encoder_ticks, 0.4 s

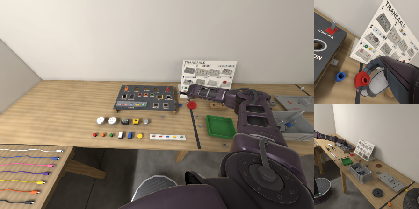R joints 66 60 -95 77 41 -53 86, 539 -428 92, -1 0 -100, 72 -69 0, 40, tips 12 13 104, 20 66 105, 5 66 105, -8 34 55, -18 33 50. Torso joints 805. Base. Head -20 50. Camera 124 -30 672, 60 -22 -77, -34 -94 0
2805,2732,971,2926,2515,1443,3029,40,12,13,104,20,66,105,5,66,105,-8,34,55,-18,33,50,805,0,0,2048,1820,2617

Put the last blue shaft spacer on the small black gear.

2808,2650,943,2849,2521,1505,2989,40,12,13,104,20,66,105,5,66,105,-8,34,55,-17,33,50,805,0,0,2048,1821,2617
